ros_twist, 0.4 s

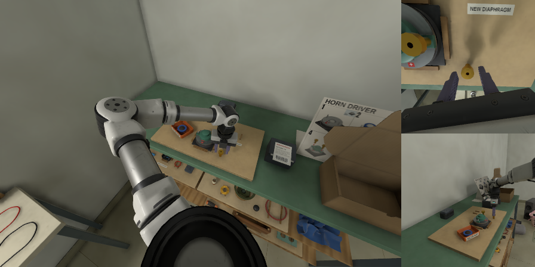R 671 -78 846, 0 1 -100, -14 -99 -1, 42. Base. Camera 249 4 1433, 67 3 -74, 5 -100 0

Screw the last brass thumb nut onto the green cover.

twist: {linear: {x: 0.000, y: 0.000, z: -0.010}, angular: {x: 0.00, y: 0.00, z: -0.02}}
gripper: {position: 0.020}
cmd_vel: {linear: {x: 0.000, y: 0.000}, angular: {z: 0.000}}
